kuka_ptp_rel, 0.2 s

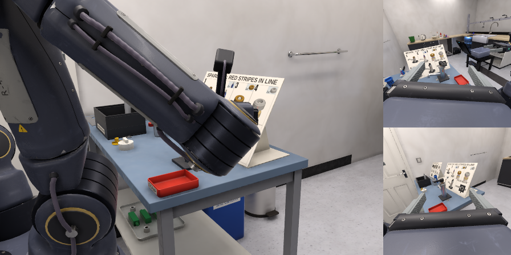R joints 41 -20 -22 135 67 85 50, 296 -282 260, 80 60 -7, 60 -80 -5, 110. L joints 15 -42 -18 131 59 72 70, 270 210 347, 69 -72 -7, -72 -67 -18, 110. Torso joints 461. Base. Camera -160 -599 377, 75 60 -26, 62 -79 -4

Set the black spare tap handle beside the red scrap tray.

R: PTP_REL {A1 0.01, A2 0.06, A3 -0.06, A4 -0.04, A5 -0.02, A6 0.06, A7 -0.03}
L: PTP_REL {A1 0.01, A2 -0.05, A3 0.08, A4 0.03, A5 0.01, A6 -0.04, A7 0.04}
SET_base({forward 11.7, left 62.4, turn_left -5.41})
